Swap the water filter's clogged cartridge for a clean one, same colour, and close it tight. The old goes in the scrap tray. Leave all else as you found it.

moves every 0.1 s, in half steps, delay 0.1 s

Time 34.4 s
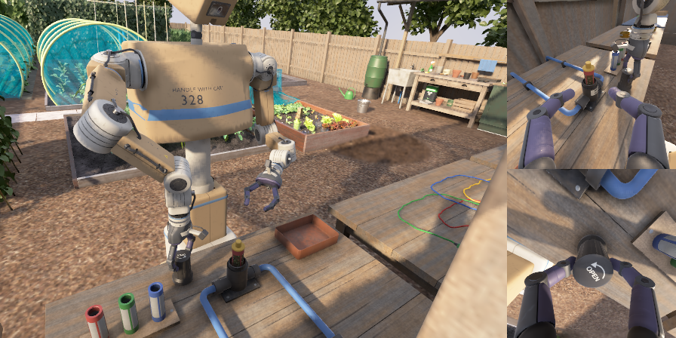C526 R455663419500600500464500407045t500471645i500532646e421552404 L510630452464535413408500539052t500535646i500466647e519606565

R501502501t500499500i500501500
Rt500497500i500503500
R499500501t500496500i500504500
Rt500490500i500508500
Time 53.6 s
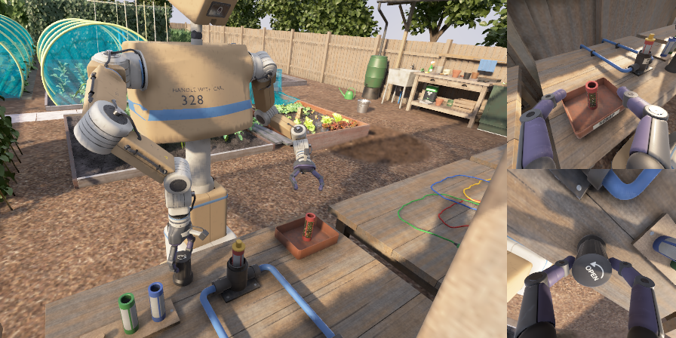C526 R455663419500600500466500406049t500468647i500533647e420553404 L561636498503534406400500496080t500548646i500452647e519593598

R503410500t500543476i500439459
R510390499500498500500
R528386498500492500500t500542477i500438459
R547390497501484501500t500541478
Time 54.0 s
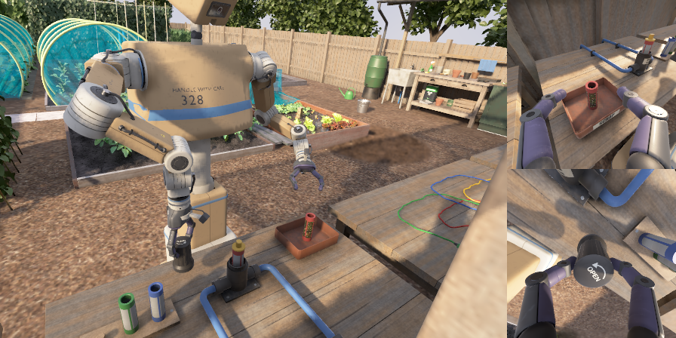C526 R456645419501600500466500406045t500472645i500533647e418541401 L561636498503534406400500496080t500548646i500452647e519593598

R564402495501480501500i500439460
R578406493500478500500e554432526
R585422495500476503500
R595432494499474501500
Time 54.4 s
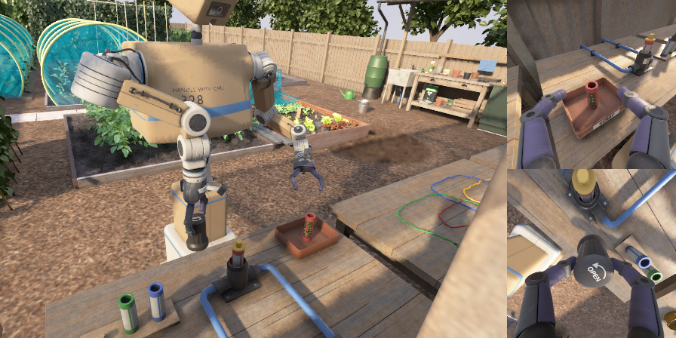C526 R470624418501600500479500402044t500472645i500533647e425526404 L561636498503534406400500496080t500548646i500452647e519593598

R599456492500476500500
R597480492500480500500
R572498493499486499500
R543508496500492497500
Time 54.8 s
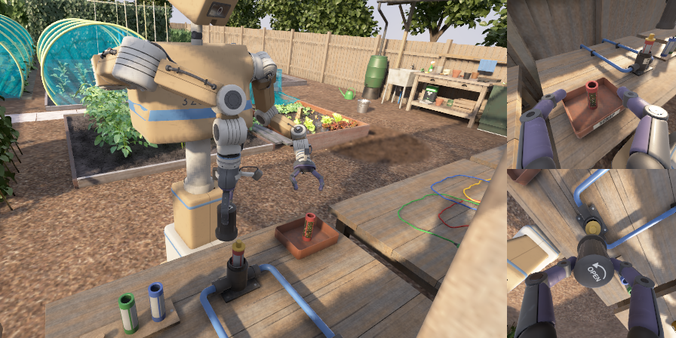C526 R492614416499600500497500400044t500472645i500533647e443521415 L561636499504534406400500496080t500548646i500452647e519593599

R514512498500496497500
R501510499499498499500
hold
R496500501
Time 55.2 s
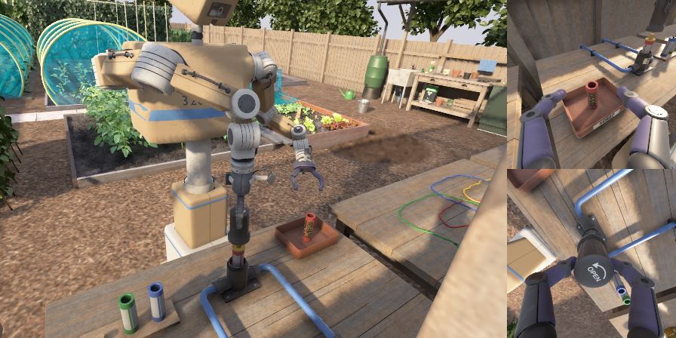C526 R498617416500600500501500400044t500472645i500533647e448523419 L561636498503534406400500496080t500548646i500452647e519593599

hold
hold
hold
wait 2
R494498500
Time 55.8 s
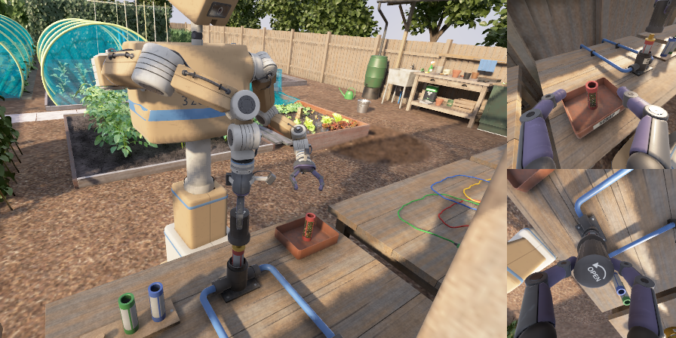C526 R498617416500600500501500400044t500472645i500533647e448523419 L561636498503534406400500496080t500548646i500452647e519593599

hold
hold
hold
R497522503500490500500
R498550504500478500500
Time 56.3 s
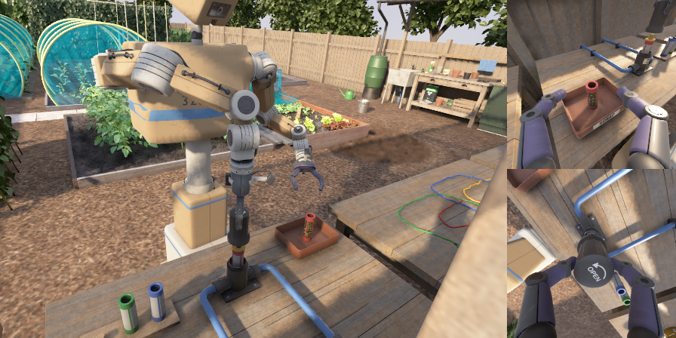C526 R498617415500600500501500400044t500472645i500533647e448523419 L561636498503534406400500496080t500548646i500452647e519593599

R498568504500470500500
R497572503499468499500
R497562503499476499500
R497542500500488500500
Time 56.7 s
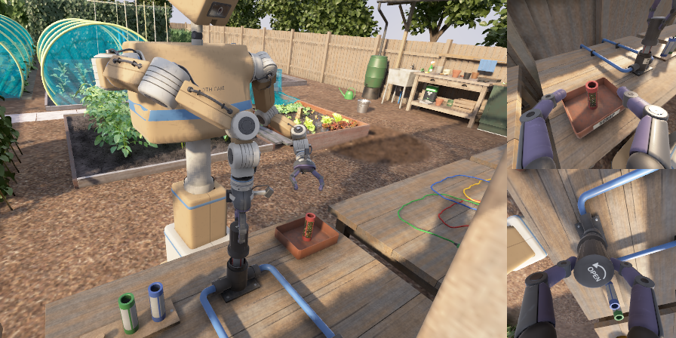C526 R498631416500600500521500402044t500472645i500533647e451532420 L561636498503534406400500496080t500548646i500452647e519593599

R496528501
R496520501500504497500
R497510500500532497500
R496502501500564500500
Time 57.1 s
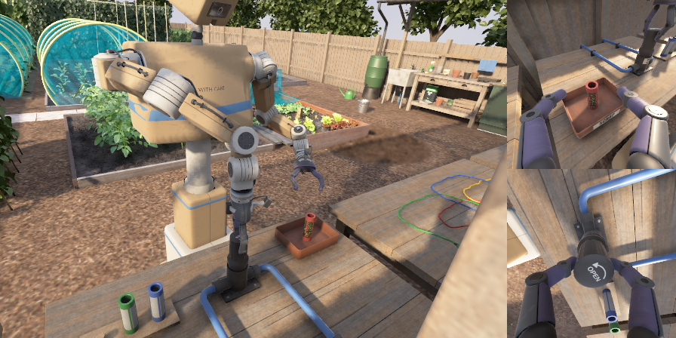C526 R498639416500600500525500403045t500472645i500533647e452537422 L561636499503534406400500496080t500548646i500452647e519593599

R497500500500592500500
R497500500501606499500
R496500501501610499500
R496500501501612499500
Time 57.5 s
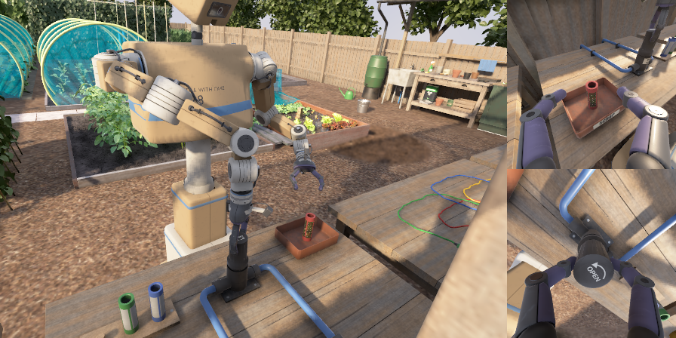C526 R498639416500600499464500407044t500472645i500533646e451541421 L561636499503534406400500496080t500548646i500452647e519593599

R494500503501614499500
R494500503501614499500
R494498503501612499500
R493498504501612499500
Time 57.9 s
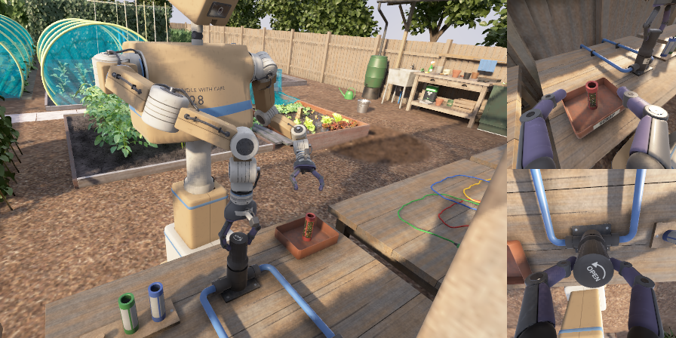C526 R498639415500600499407500464044t500472645i500533646e450546421 L561636498503534406400500496080t500548646i500452647e519593599

R494500505501612499500e501508504
R494498505501612499500t500542479i500439459e503500503
R494498505501614499500e501500501
R495498507501612499500e501500501
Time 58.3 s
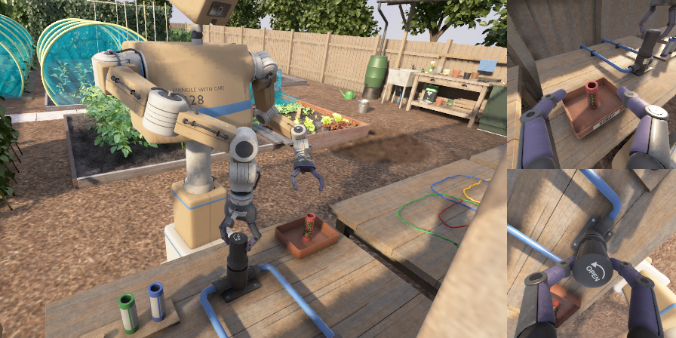C526 R498639415500600499411500546044t500471645i500532646e449548421 L561636498503534406400500496080t500548646i500452647e519593599

R495498507501612499500e501502501
R497498506500614497500e503502500
R497498506500612497500e503502500
R498498507501610499500e503500503
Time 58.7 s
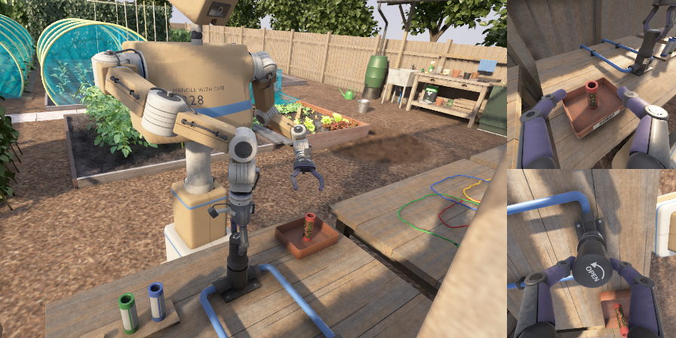C526 R497640415500600500476500597044t500471645i500531646e449548421 L561636498503534406400500496080t500548646i500452647e519593599

R500498506501614499500
R500498506500614500500e504502507
R498498504500612500500
R500498503500614500500e504498507
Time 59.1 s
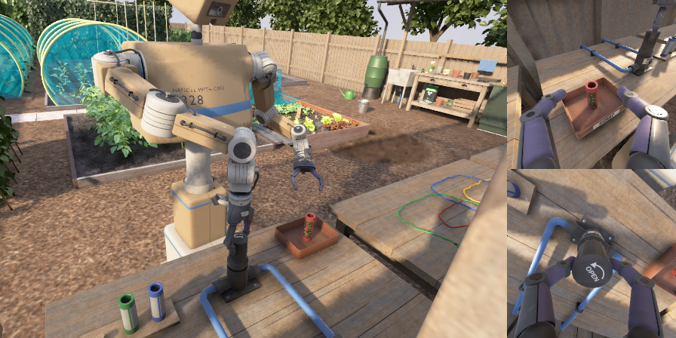C526 R497640415500600500556500583044t500470645i500531646e449548421 L560636498503534406400500496080t500548646i500452647e519593599

R500498503501614499500
R500498503499614499500
R499498501499614499500
R500498500501612499500
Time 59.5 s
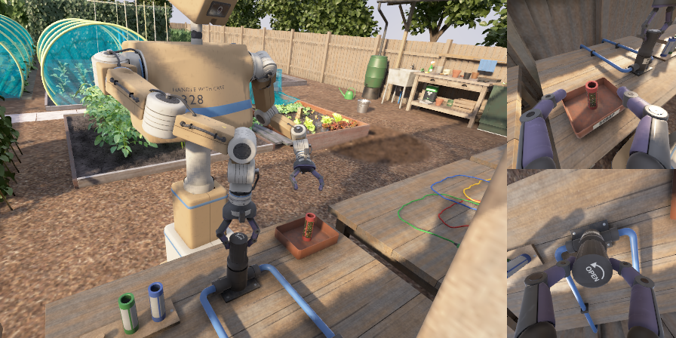C526 R497640416500600500599500513044t500470645i500531646e449550421 L561636499503534406400500496080t500548646i500452647e519593598

R500498500501612499500
R499498499500614500500
R499498499500616500500e501502504
R497498500499610499500t500534486i500450474
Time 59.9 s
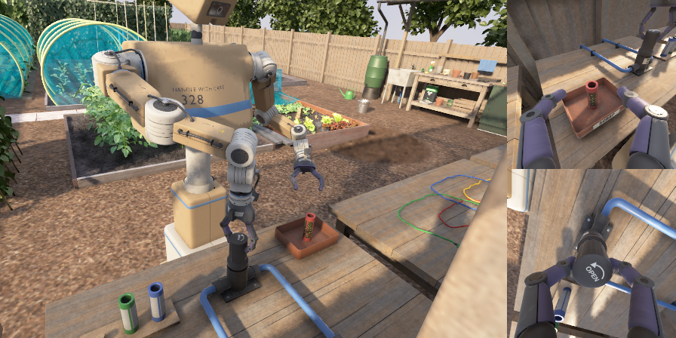C526 R498640416500600500576500435045t500470645i500531646e449554422 L561636499503534406400500496080t500548646i500452647e519593598

R496498498499598499500t500512497i500480495
R496498498500582500500t500499500i500501500
R496498498500550500500t500497500i500503500
Rt500496500i500505500
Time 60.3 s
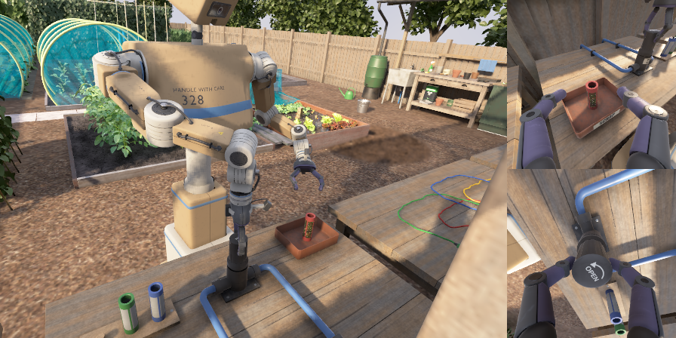C526 R498640415500600500513500401047t500469646i500532646e448555422 L561636498503534406400500496080t500548646i500452647e519593598

Rt500492500i500507500
Rt500492500i500505500
R496496501t500495500
R496496501500492500500t500499500
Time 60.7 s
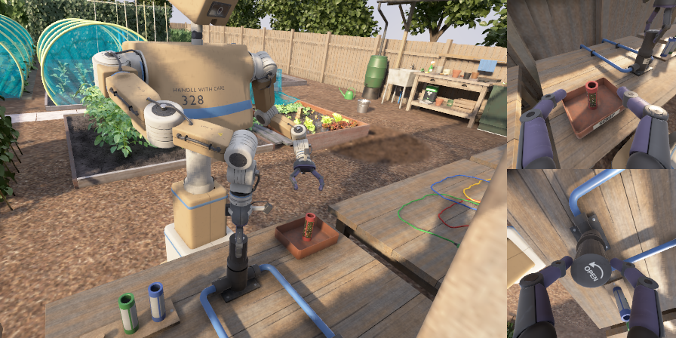C526 R498640415500600500506500400061t500461646i500538646e448555422 L561636498503534406400500496080t500548646i500452647e519593598

R496496501500460500500
R497496503500424500500
R497496503500400500500e504482499
R497498500500390500500
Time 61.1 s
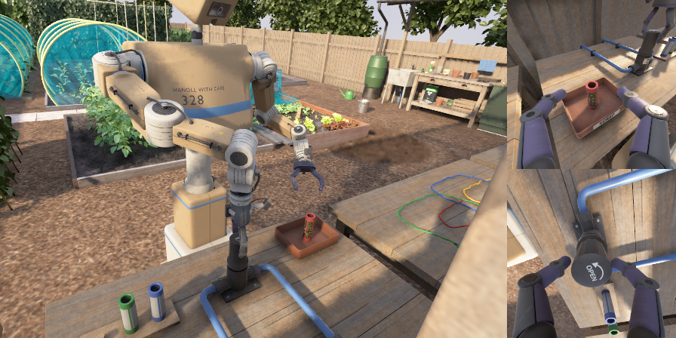C526 R498640415500600500535500406063t500460646i500539646e448554422 L561636498503534406400500496080t500548646i500452647e519593599

R494498500500382500500
R496496501501384499500
R496496501500382500500
R496498501500382500500
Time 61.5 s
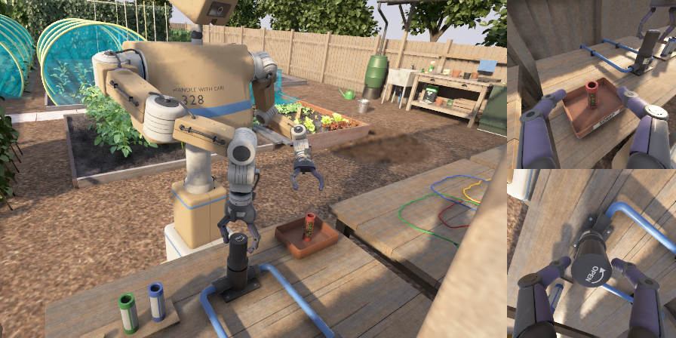C526 R498640415500600500594500465063t500460646i500539646e448551421 L561636499503534406400500496080t500548646i500452647e519593598

R497498503500382500500e510476502
R497496503500382500500
R496496501500382500500
R497498500500384500500
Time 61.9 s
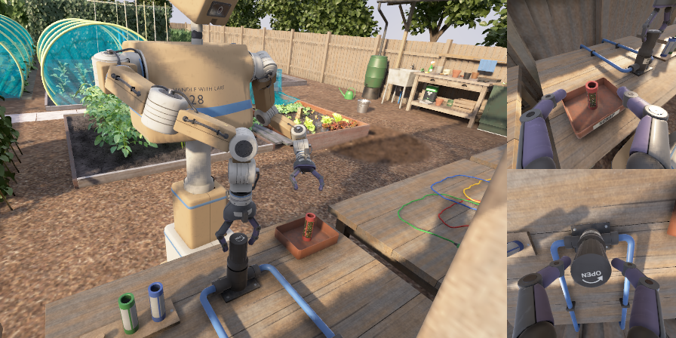C526 R498640416500600500586500552063t500460646i500539646e449546421 L561636499503534406400500496080t500548646i500452647e519593598

R497498500500380500500
R496496501500384500500
R496496501500384500500
R496496501500382500500e507488505
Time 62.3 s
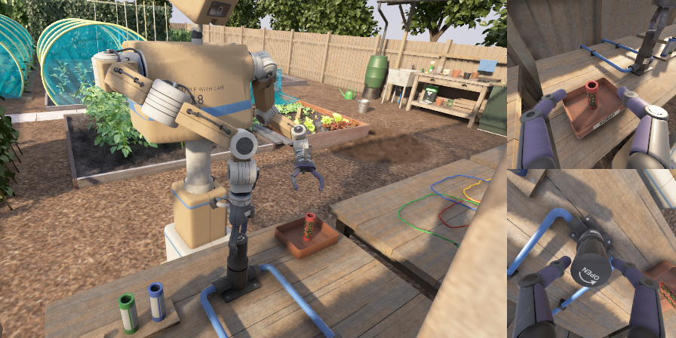C526 R498640415500600500514500599063t500460646i500539646e451542421 L561636498503534406400500496080t500548646i500452647e519593598

R497496500500382500500e503496506
R496498501500382500500e503504503
R496498501499384499500
R496498501499382499500e503498500
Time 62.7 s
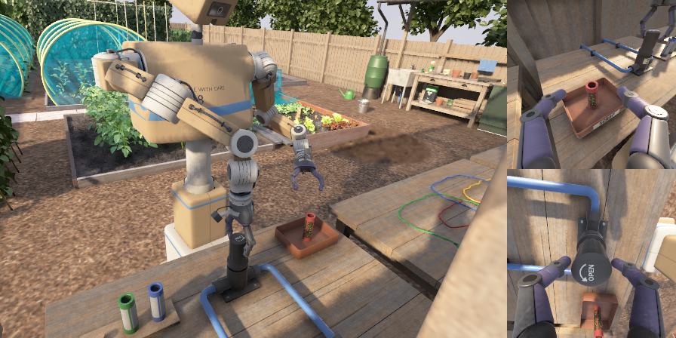C526 R498640415500600500433500574063t500460646i500539646e451540421 L561636499503534406400500496080t500548646i500452647e519593598

R497496500500380500500e503506503
R497498500500384500500e503506503
R496498501500382500500e501498504
R496498501500382500500e504500504
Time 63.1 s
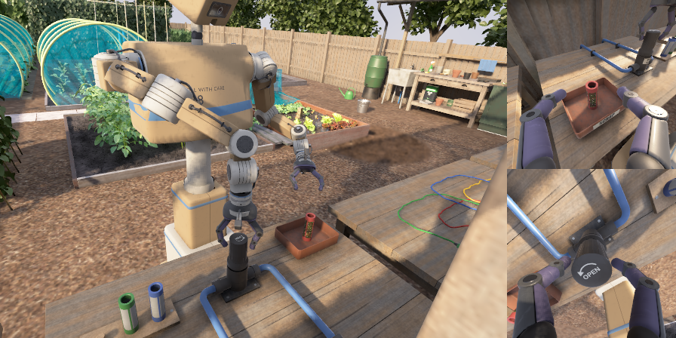C526 R498640415500600500400500494063t500460646i500539646e451540421 L561636498503534406400500496080t500548646i500452647e519593599

R497496500500380500500e501502504
R497498500499382499500e503502500
R497498500499382499500
R496496501500386500500
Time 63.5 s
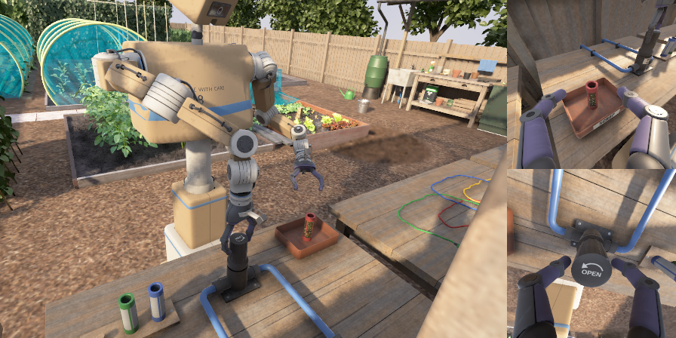C526 R498640415500600500442500418063t500460646i500539646e451539421 L561636498503534406400500496080t500548646i500452647e519593598

R496496501500396500500
R497496500500416500500t500505500i500495500
R496498501500444500500
R496498501500474500500t500505500
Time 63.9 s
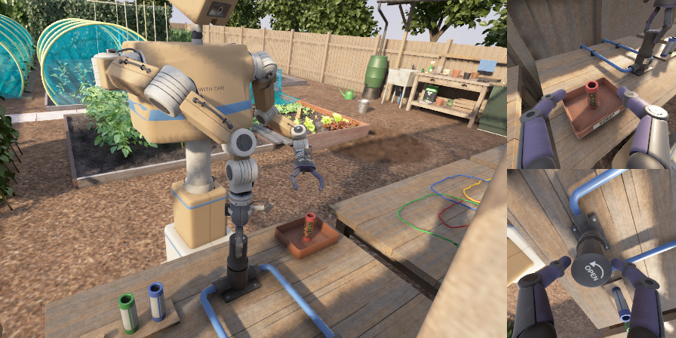C526 R498640415500600500515500401061t500461646i500538646e453535423 L561636499503534406400500496080t500548646i500452647e519593598

R497498500500490500500t500505500i500495500
Rt500504500i500495500
Rt500501500
Rt500507499i500489498
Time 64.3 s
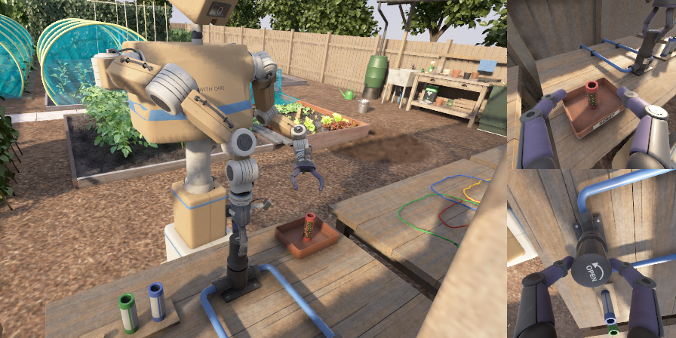C526 R498640415500600500527500404051t500466646i500533646e453534424 L561636498503534406400500496080t500548646i500452647e519593598

R496498501500506500500t500525492i500464487
R496498501501534499500t500541482i500446470
R496496501501566499500t500544478i500442463
R496496501500590500500t500544477i500441461
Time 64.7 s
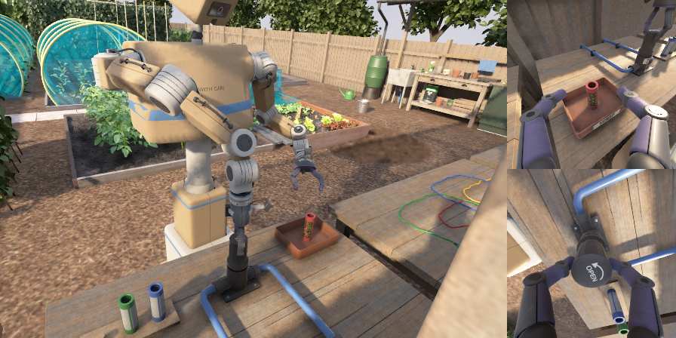C526 R498640415500600500510500400046t500469645i500531646e453535423 L561636498503534406400500496080t500548646i500452647e519593598

R496496501500604500500t500544478
R497496500500612500500
R497496500500612500500t500543478
R496496501500610500500
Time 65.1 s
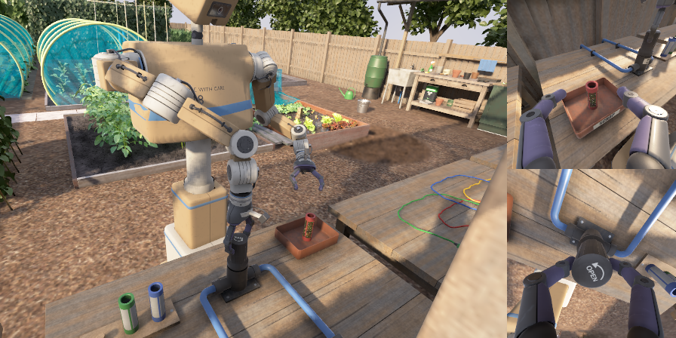C526 R498640415500600500437500422045t500469645i500531646e451540422 L561636498503534406400500496080t500548646i500452647e519593598

R496496501499612499500
R496496501499610499500
R496496501501612499500
R496496501501614499500
